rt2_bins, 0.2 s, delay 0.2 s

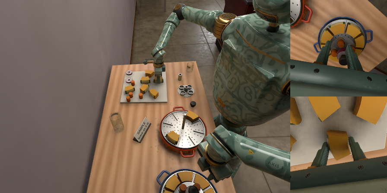R 351 -390 38, 0 0 -100, -34 -94 0, 47. L 421 301 227, 0 0 -100, -3 100 0, 36. Base. Camera 648 454 867, -15 -65 -75, -95 30 -7

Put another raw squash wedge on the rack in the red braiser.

0 128 128 134 128 128 128 158 128 128 128 128 128 128 172 128 128 128
